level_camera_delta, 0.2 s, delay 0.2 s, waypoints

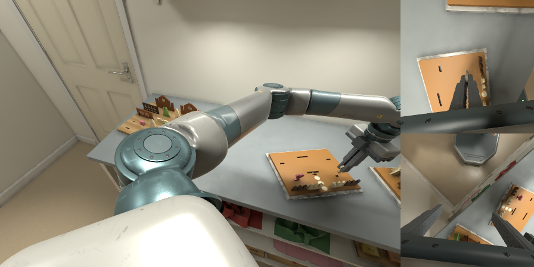R 516 302 88, 0 100 0, -36 0 93, 128. L 544 524 366, -1 100 0, 11 0 -99, 5. Base. Head 69 43. Camera 602, 0 68 73, 100 1 0

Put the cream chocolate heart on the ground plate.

R499500500500500500500 L505513499501501499495 B500500500
